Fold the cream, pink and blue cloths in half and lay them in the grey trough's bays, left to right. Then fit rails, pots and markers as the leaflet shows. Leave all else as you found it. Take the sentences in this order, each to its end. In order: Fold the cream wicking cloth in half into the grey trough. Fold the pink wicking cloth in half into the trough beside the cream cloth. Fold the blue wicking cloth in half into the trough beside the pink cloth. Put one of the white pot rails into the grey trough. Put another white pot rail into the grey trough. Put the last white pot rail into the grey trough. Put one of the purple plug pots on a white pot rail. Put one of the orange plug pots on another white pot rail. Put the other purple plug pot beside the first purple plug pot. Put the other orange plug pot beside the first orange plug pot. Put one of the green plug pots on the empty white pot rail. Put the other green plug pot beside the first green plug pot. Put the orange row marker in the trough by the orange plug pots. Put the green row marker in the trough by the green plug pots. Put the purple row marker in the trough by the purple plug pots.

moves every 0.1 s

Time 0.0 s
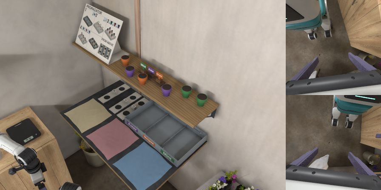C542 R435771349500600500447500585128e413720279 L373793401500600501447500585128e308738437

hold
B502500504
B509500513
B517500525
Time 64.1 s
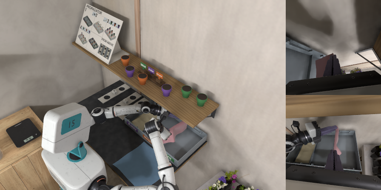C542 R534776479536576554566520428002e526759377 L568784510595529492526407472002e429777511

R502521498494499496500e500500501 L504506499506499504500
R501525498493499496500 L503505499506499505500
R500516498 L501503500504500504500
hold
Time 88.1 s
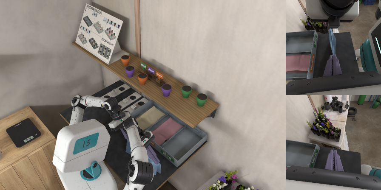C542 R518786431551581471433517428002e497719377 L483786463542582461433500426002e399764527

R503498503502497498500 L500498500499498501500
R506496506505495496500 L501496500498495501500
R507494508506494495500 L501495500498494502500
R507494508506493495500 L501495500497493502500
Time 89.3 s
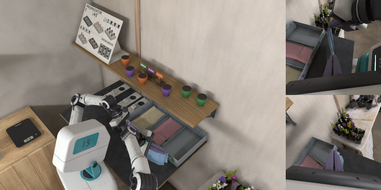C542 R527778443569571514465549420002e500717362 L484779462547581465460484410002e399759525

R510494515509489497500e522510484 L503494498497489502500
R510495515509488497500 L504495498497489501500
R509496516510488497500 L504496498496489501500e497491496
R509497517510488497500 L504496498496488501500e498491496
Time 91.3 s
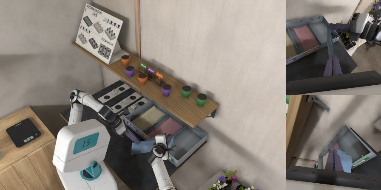C542 R538776468538545581514583447002e526739340 L492775456561578489524468408002e402743517

R500500509504491502500 L504500496499492500500
R502500510505490502500 L506500496499491500500
R501500510505490501500 L506499497499490500500
R499500511504491501500 L506500497499490500500
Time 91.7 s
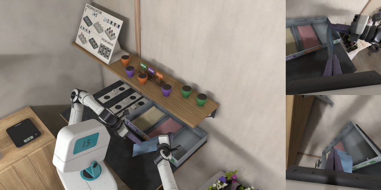C542 R538776472525541588519587454002e530745338 L495775455562578496536467413002e405739513

R500501511504490502500 L507500496499490499500
R500501514505487503500 L509499497499488499500
R501501517507485504500 L512500497498486499500
R503500518507486504500 L514500499498486499500
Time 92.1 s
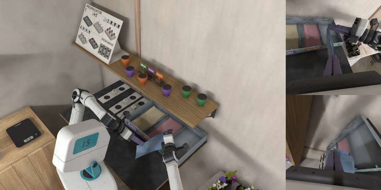C542 R538776479507535593522591465002e534751340 L499775453563577506551464422002e410733508

R504500518506488503500 L515499501499488499500e510487483
R505500516504491502500 L514499505500490499500
R507501515503493501500 L514499508500493499500
R510502517502496500500 L514499512500496499500
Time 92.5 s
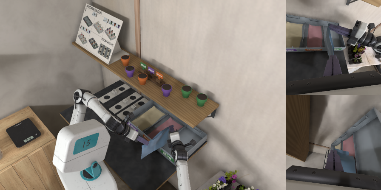C542 R540776486491529595523594474002e540767347 L505774455562577515562463431002e414729502

R514503519 L516500517501498499500
R518505524501501500500 L520499523503498499500
R523507528501503500500 L524499529506498500500
R526509530501503499500 L525500531507499500500
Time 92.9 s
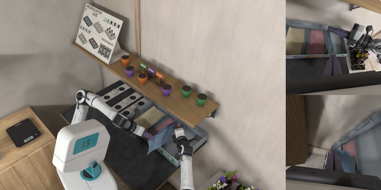C542 R548778496491528596523594475002e542772359 L514774465562576520564466431002e418731503

R526507530 L525499530506499500500
R526507530500501499500 L527499530506499500500e512503497
R527507529499501499500 L527501530506499501500e513502496
R523507524499501498500 L522502525506499502500
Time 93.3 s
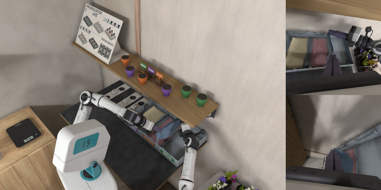C542 R559782510492528596524594474002e539777376 L525774478560575528565473429002e423733502

R517507519499501498500 L516503519505500502500
R509507511498501497500 L508507511505500503500
R502506506496501496500 L501513505505500505500
R500505503495501495500 L497521502504500506500
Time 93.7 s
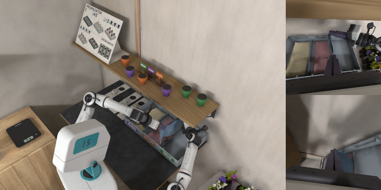C542 R564785515494532595528592471002e536778385 L530778484556576533567483427002e428734501

R499505503494500495500 L497526501503500507500
R499504502496500497500 L498518501502500505500
hold
hold
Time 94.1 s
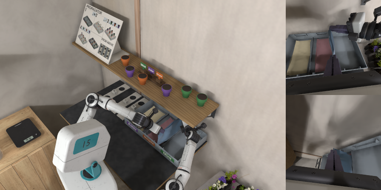C542 R563786516496537593532588466002e535775387 L529785484551578536567489427002e430735500

L500500500
hold
hold
hold
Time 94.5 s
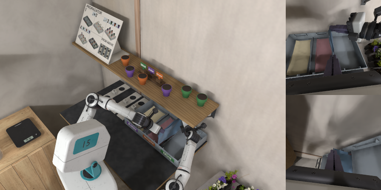C542 R563786516496537593532588466002e535775387 L529785484551578536567489427002e430735500

hold
hold
hold
hold
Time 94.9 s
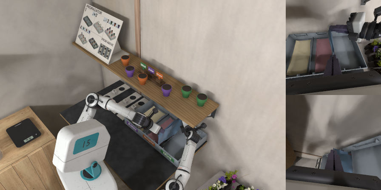C542 R563786516496537593532588466002e535775387 L529785484551578536567489427002e430735500

hold
hold
hold
Le505510506
Le509518511
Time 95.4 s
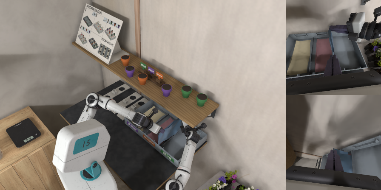C542 R563786516496537593532588466002e535775387 L529785484551578536567489427002e431737501

Le510520511
L500500500e510519509
R502501498499500498500 L502502498501500501500e510512503
R504502496498500497500 L505503495501500503500
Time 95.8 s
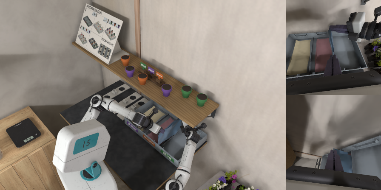C542 R564787516497538592533588465002e535775386 L529785484551578536567490427002e436744505

R506503493497500497500 L506504492500500503500
R507504492497500498500 L506506492500501503500
R507505492497500498500 L507507493
R508506492497500497500 L507507492500500502500
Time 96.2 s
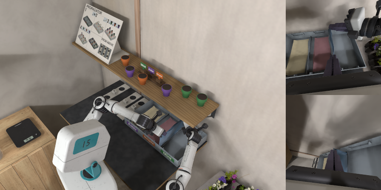C542 R566788513498542591536585461002e535774385 L532788481547581536567493426002e440745501

R508507492497500497500 L507507491
R508508492496500497500 L508508491501500501500
R508508491496499497500 L508509492501500501500
R508508491496499497500 L508509491501500501500
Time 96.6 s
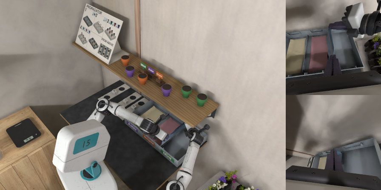C542 R570792509500547588540581457002e536774384 L535791477545581536568495427002e445745498

R508509491496499498500 L509509491501500502500
R508509491496499497500 L509510491501500502500
R508509490496500497500 L509510490501500502500
R509509490495500496500 L509509490502500502500
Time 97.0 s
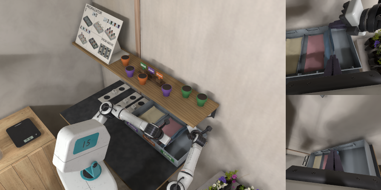C542 R574796505501552585544577453002e536774383 L539796473543582537568498427002e450747493

R509509490495499496500 L508509490502501503500
R508510491495499496500 L508509491502501503500
R509510491494500496500 L509509491502500503500
R509509490494500496500 L509510491502500503500
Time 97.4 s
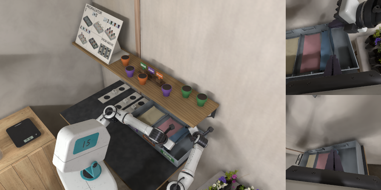C542 R577799501503557582548571448002e536773383 L543799469540583539567503426002e456749486

R508509491494500495500 L508510491501500503500
R508510491495500495500 L508509491501500502500
R507509492495500495500 L508509491502500502500
R508509492494500495500 L507509492502500502500
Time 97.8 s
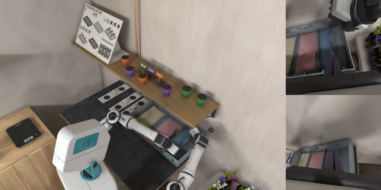C542 R581804497507564577553563443002e536772383 L546803465536584541567507426002e461752479

R507508493494500495500 L506509493501500502500
R506508493494500495500 L506508493501500502500
R506508493495500495500 L506508493501500502500
R506508494495500495500 L506508493501500502500
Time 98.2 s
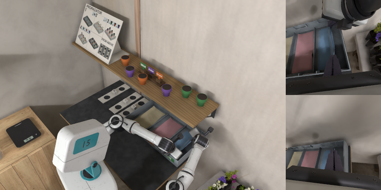C542 R584807494512569571558553438002e536771383 L549807462533584543567511427002e464754473

R505507494495500496500 L506507494501500502500
R504506495496500496500 L505506495
R503504497497500497500 L502504497500500501500
hold
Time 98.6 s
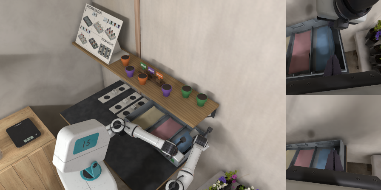C542 R586810492517573566561545435002e535770383 L551810460530585544567514427002e467757469

hold
R500500500
R500500500501500500510 L501500500500500500510
R500499500500500500506 L500499500500500500506
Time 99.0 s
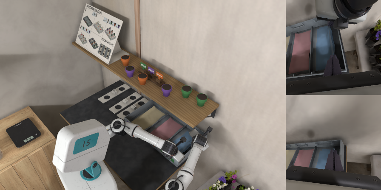C542 R586810492517573566561545435002e535770383 L551810460530585543567514427002e467757469

R499498501500500501509 L499498500500500500509
R499497501 L499497501
R501498499500501500505 L500497501500500500515
R500497500 L500498501
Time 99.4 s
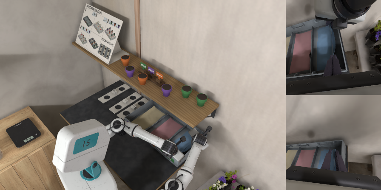C542 R585809492517573566561545435016e535770384 L551809460530585543567514427002e466756469

R500498499500500500500 L499497501
R500495498 L498494500499500499500
R499492495 L498490499498500498500
R497490494 L498488498497500498500
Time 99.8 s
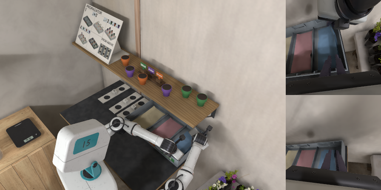C542 R585807491517573566560545435017e535769383 L550807460532585542567511427017e465755471

R497490495 L497488497497500498500
R498490495 L497488498497500498500
R497491495500500500507 L496488500498500497507
R493492491501501498500 L490487506499500496500e491494518
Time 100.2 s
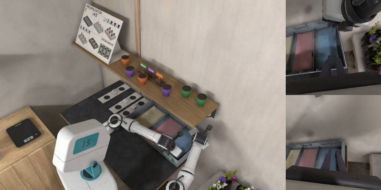C542 R584803489517573566561545435017e536766380 L549801459535585539567506426017e463752474

R489492488503502497514 L483486514501500496514
R487492487504503497500 L478485517502500495500
R487492486504503497522 L477484517502500495509
R486493486504502497500e501487471 L478484518501500495500
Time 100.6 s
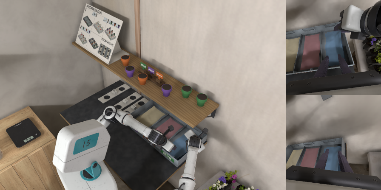C542 R579799483524568569560546434039e538762366 L540794466542581540567502426038e454747486

R486493486503502497505e499488473 L478485519501500496504
R487494482501501496500e499491476 L476491524502499497500
R488496478498499496505e498492476 L475498530503499497504
R488496476497498496500 L474501534503500498500
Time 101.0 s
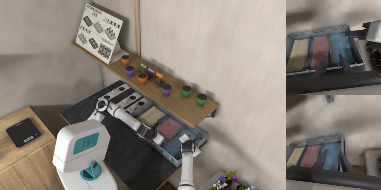C542 R573797475529565570562543434049e538757354 L530790476547577543568500426046e443744498

R488496476496498496505 L473502534502500498503
R489497476496498496500 L473502534502499498500
R489497476496498496505 L474502534502499498504
R488496476496498496500 L474501534503500498500
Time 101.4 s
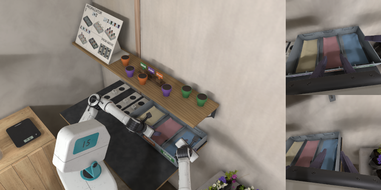C542 R568795464532567568566535434059e536755344 L518791491550573546568499426053e429747511

R488496476496498496505 L473501534503500498504
R489496476496498496500 L474501534502500498500
R489496476496497496500 L474502534502499499500e462510517
R491493475497497496500 L476503536502499499500e462512514
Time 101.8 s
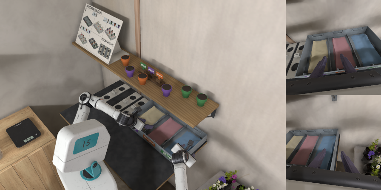C542 R563793454534568565571527435064e534755335 L506792506553570548568500426057e412752520

R494490473497497496505 L479503537502500499500e463515513
R495489472496496496500 L480504537501500499500
R495489472496496496500 L480504537501500499503
R495490472496496496500 L480504537
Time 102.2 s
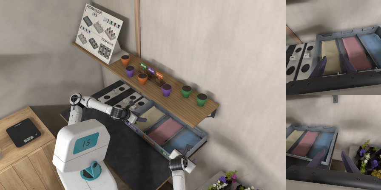C542 R561788441535569564576519438069e531756324 L497793523554568549567500426057e395760525

R495489472496496496504 L479504538501499499504
R496489472496497496500e490502480 L480503538501499499500
R496490472496497496500 L480503537501500499500
R496489472496496496500 L480504537501500499500
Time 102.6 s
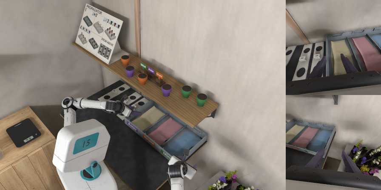C542 R559784430536569562580511441073e527758315 L489794537555567550568500426061e381768526

R495489472496496496504 L480504538501500499500
R495489472496496496500 L480504538502500499500
R495490473496496496500 L480503535502499499503
R498493483497498497500 L487502523501499499500
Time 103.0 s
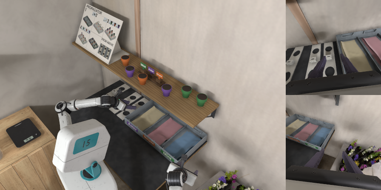C542 R557778416537570561584502446077e523762307 L479796556556565552568500426061e369776524

R500498494
hold
R500500500 L500500500
hold
L500500500
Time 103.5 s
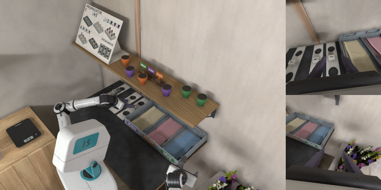C542 R557778415538571560584500446077e523762307 L478797558556564552568500427064e368777524

hold
hold
L502506505500500500496
L505513511500500500493
L506516513
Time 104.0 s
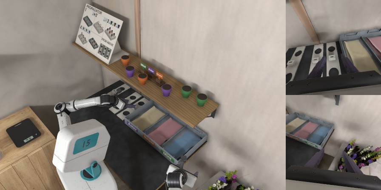C542 R557778415538571560584500446077e523762307 L479799560556564552568500427064e369777524

L505515513500500500489
L505515512e501498500
L505515512e501498500
L505512509
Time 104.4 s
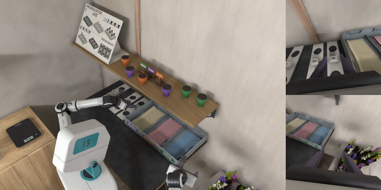C542 R557778415538571560584500446077e523762307 L481805565556564552568500427053e370777524

L504511505
L504510503
L504510503
L504511503
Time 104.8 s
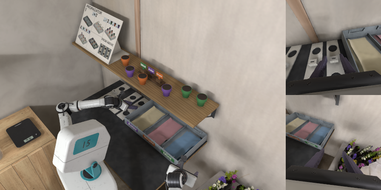C542 R557778415538571560584500446077e523762307 L483811567556564552568500426053e371778525

L503510503
L502506502
L500502501
hold
hold
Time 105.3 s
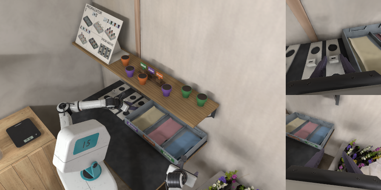C542 R557778415538571560584500446077e523762307 L484813568556564552568500426053e372778525

L500500500500500500460
L500500500500500500460
L500500500500500500460
hold
hold
L500500500500500500464
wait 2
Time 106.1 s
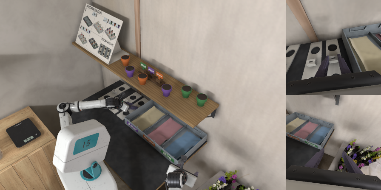C542 R557778415538571560584500446077e523762307 L484813568556564552568500426035e372778525

L500497501
L500493501
L499490500499499499500
L499488499
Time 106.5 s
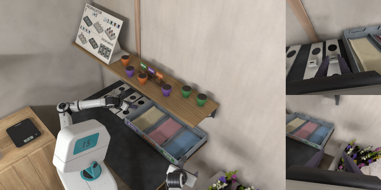C542 R557778415538571560584500446077e523762307 L484811569556565552568499427035e372778525

L499483499
L500479499
L499474499
L499471499
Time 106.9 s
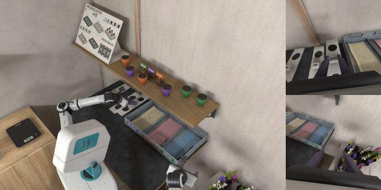C542 R557778415538571560584500446077e523762307 L483802568556564552568499427035e372776525

L500477498
L502485495
L510493487
L519497478
